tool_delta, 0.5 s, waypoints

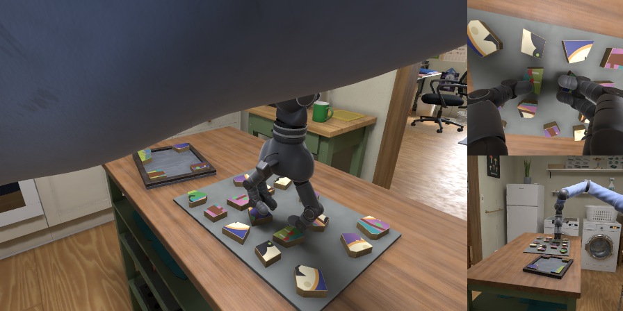R 98 350 493, -2 100 3, -70 -4 71, 42, tips 0 -33 159, 15 31 160, -15 31 160. Base. Camera 403, 0 39 92, 100 0 0

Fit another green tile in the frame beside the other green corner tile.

R498471511501500508499t500500500i500500500m500500500 B500500500
